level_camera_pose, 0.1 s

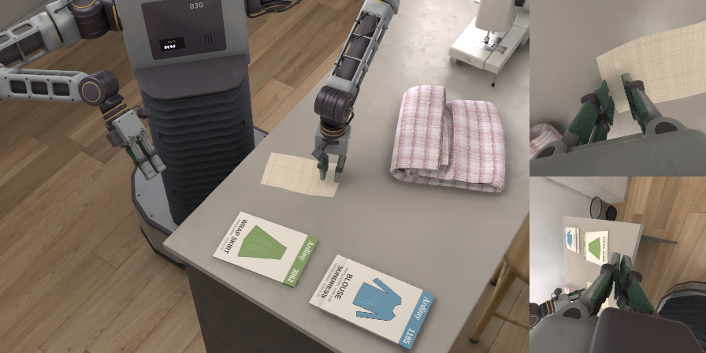R -334 1203 1096, 49 71 -51, -50 71 50, 4. L 107 1314 1172, 0 100 -1, -96 0 28, 25. Camera 1352, -4 75 66, 100 5 0
R417801524549571449450571550004 L527829543500600499404500528025

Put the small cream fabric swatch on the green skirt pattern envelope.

R417801524549571449450571550007 L527830543
